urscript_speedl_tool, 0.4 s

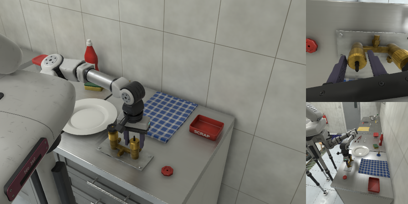R -61 760 815, 0 100 0, -96 0 27, 47. Base. Camera 841, 1 57 82, 100 -1 0

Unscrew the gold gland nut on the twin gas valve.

speedl(in_tool([0.000, -0.001, 0.002, 0.00, 0.01, 1.92]), a=5)
rq_move(147)
set_base([0.000, 0.000, 0.000])
